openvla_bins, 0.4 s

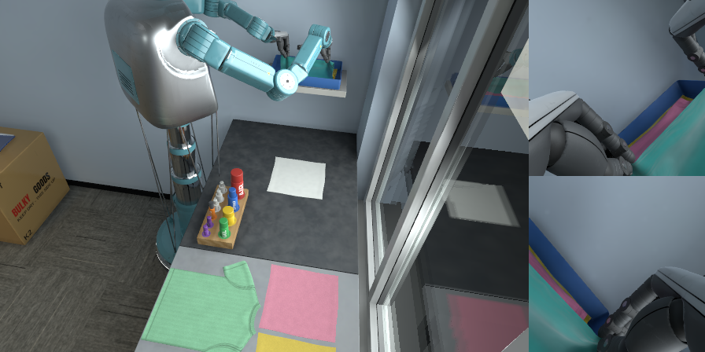R 272 -512 1606, 28 56 78, 25 -83 50, 0, tips 15 36 124, 22 46 124, 8 47 125. L 97 -537 1629, 32 62 72, -47 76 -44, 0, tips 12 -40 124, 21 -46 124, 2 -48 126. Base. Camera 1193, 2 -73 -68

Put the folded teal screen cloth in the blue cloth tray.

130 129 149 132 129 127 0 128 128 128 128 128 128 128 128 128 131 129 149 132 128 128 0 128 128 128 128 128 128 128 128 128 128 128 128
